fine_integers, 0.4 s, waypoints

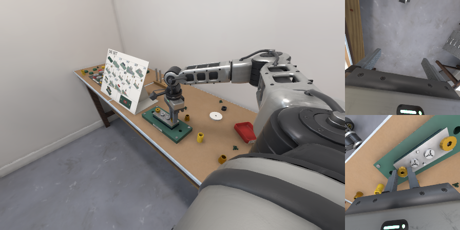R 417 -394 857, 0 0 -100, 93 -38 0, 26. L 450 187 1144, 0 0 -100, 0 100 0, 110. Base. Head -46 40. Camera 99 -61 1266, 53 -55 -64, -72 -70 0
41680,-39405,85689,-26030,-17513,-2,2591,44960,18701,114380,-26,31410,-10,11000,0,0,0,-8001,7003

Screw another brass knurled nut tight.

41564,-39422,85680,-31115,-4266,77,0,44953,18710,114362,-27,31411,-12,11000,15,0,-1,-7989,6999
